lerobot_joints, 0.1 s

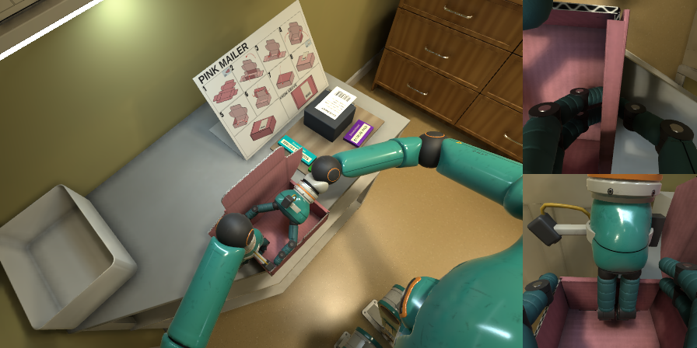R joints 72 36 -47 102 94 -37 46, 473 141 102, 2 96 -29, 99 1 10, 105, tips 0 -64 145, 12 58 147, -12 60 147. L joints 86 62 -57 110 82 -91 -23, 481 172 24, 0 -4 -100, -3 100 -4, 3, tips 0 10 144, 12 -10 145, -12 -10 145. Torso joints 386. Base. Camera 291 210 792, 40 -25 -88, -68 -73 -10
{"right_j1.pos": 71.6, "right_j2.pos": 36.2, "right_j3.pos": -46.8, "right_j4.pos": 101.9, "right_j5.pos": 94.2, "right_j6.pos": -37.4, "right_j7.pos": 46.2, "right_grip.pos": 84, "right_thumb_x.pos": 0.0, "right_thumb_y.pos": -63.5, "right_thumb_z.pos": 145.4, "right_index_x.pos": 11.5, "right_index_y.pos": 57.6, "right_index_z.pos": 147.1, "right_middle_x.pos": -11.5, "right_middle_y.pos": 60.2, "right_middle_z.pos": 146.8, "left_j1.pos": 86.1, "left_j2.pos": 62.4, "left_j3.pos": -57.1, "left_j4.pos": 110.4, "left_j5.pos": 81.8, "left_j6.pos": -91.0, "left_j7.pos": -22.5, "left_grip.pos": 3, "left_thumb_x.pos": 0.0, "left_thumb_y.pos": 10.4, "left_thumb_z.pos": 144.1, "left_index_x.pos": 11.5, "left_index_y.pos": -9.7, "left_index_z.pos": 145.3, "left_middle_x.pos": -11.5, "left_middle_y.pos": -10.3, "left_middle_z.pos": 145.4, "t1.pos": 386.0, "forward.pos": 0.0, "left.pos": 0.0, "turn_left.pos": 0.0}

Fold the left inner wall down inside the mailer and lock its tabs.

{"right_j1.pos": 68.8, "right_j2.pos": 44.2, "right_j3.pos": -42.3, "right_j4.pos": 107.8, "right_j5.pos": 98.4, "right_j6.pos": -41.0, "right_j7.pos": 45.2, "right_grip.pos": 86, "right_thumb_x.pos": 0.0, "right_thumb_y.pos": -62.9, "right_thumb_z.pos": 145.0, "right_index_x.pos": 11.5, "right_index_y.pos": 61.0, "right_index_z.pos": 146.7, "right_middle_x.pos": -11.5, "right_middle_y.pos": 62.3, "right_middle_z.pos": 146.0, "left_j1.pos": 86.2, "left_j2.pos": 62.5, "left_j3.pos": -56.9, "left_j4.pos": 110.5, "left_j5.pos": 82.0, "left_j6.pos": -91.2, "left_j7.pos": -22.5, "left_grip.pos": 0, "left_thumb_x.pos": 0.0, "left_thumb_y.pos": -9.6, "left_thumb_z.pos": 133.5, "left_index_x.pos": 11.5, "left_index_y.pos": 7.7, "left_index_z.pos": 136.4, "left_middle_x.pos": -11.5, "left_middle_y.pos": 6.1, "left_middle_z.pos": 137.5, "t1.pos": 386.2, "forward.pos": -0.1, "left.pos": -0.2, "turn_left.pos": 0.0}
